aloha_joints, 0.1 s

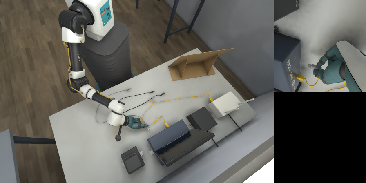R joints 10 38 91 60 -56 145, 562 -394 849, 88 47 -11, -7 -10 -99, 0, tips 17 38 125, 16 57 125, 7 45 63, -10 43 56, -22 42 51. Torso joints 342. Base. Camera 560 -522 1682, -18 34 -92, 88 48 1
[0.166, 0.668, 1.590, 1.045, -0.976, 2.534, 0.00, 0.017, 0.038, 0.125, 0.016, 0.057, 0.125, 0.007, 0.045, 0.063, -0.010, 0.043, 0.056, -0.022, 0.042, 0.051, 0.342, 0.000, 0.000, 0.000]

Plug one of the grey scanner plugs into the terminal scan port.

[0.220, 0.652, 1.479, 1.134, -0.931, 2.439, 0.00, 0.018, 0.046, 0.122, 0.017, 0.050, 0.123, 0.007, 0.045, 0.063, -0.010, 0.042, 0.056, -0.021, 0.041, 0.051, 0.342, 0.000, 0.000, 0.000]
